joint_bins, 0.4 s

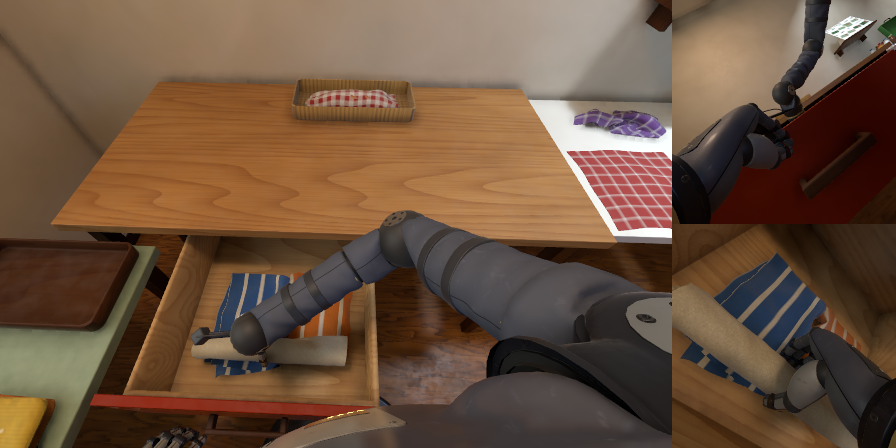R joints 54 1 -111 87 36 -78 118, 339 79 667, -32 8 -94, 92 -23 -33, 46, tips 18 3 124, 21 65 126, 4 64 126, -13 63 122, -28 86 109. L joints 22 70 -122 107 -122 -76 145, 182 209 782, 56 -55 -61, -43 43 -79, 0, tips 15 -43 124, 21 -53 125, 4 -51 125, -12 -51 121, -27 -53 109. Torso joints 703. Base. Head -18 54. Camera 120 -22 1405, 56 -18 -81, -31 -95 0

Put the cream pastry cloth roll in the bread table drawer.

121 124 126 127 124 126 133 83 128 128 128 128 128 128 128 128 128 128 128 128 128 128 128 128 128 128 128 128 128 128 0 128 128 128 128 128 128 128 128 128 128 128 128 128 128 128 128 128 128 128 128 128
